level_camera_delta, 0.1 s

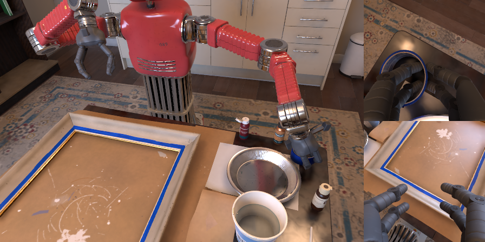R -315 431 790, 11 85 -52, -98 0 -21, 55, tips 18 -36 147, 18 35 146, -18 35 147, -18 -36 146. L 371 689 585, 42 91 6, 15 0 -99, 4, tips 19 9 146, 18 -10 146, -18 -10 147, -18 9 146. Camera 714, -5 64 76, 100 7 0

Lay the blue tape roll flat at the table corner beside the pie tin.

R500500500500500500501t500500500i500500500m500501500r500500500 L500500500500500500499t500500499i500500499m500501499r500500499
